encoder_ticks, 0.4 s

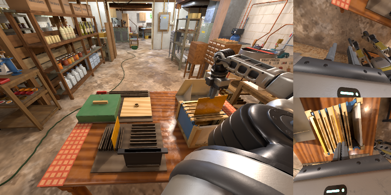R joints 103 115 -95 89 -101 99 -77, 182 -660 311, -7 -8 -99, -78 63 0, 2. L joints 96 50 -92 112 -85 91 23, 410 190 329, 0 0 -100, -63 -77 0, 34. Torso joints 469. Base. Head -46 36. Camera 101 -63 646, 57 -58 -58, -72 -70 0
3219,3352,972,3062,893,3171,1167,2,3140,2612,1001,3318,1076,3081,2306,34,469,0,0,2048,1526,2452

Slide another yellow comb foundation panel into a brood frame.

3221,3356,944,3059,897,3142,1166,0,3141,2612,1002,3318,1077,3082,2306,34,468,0,0,2048,1526,2452
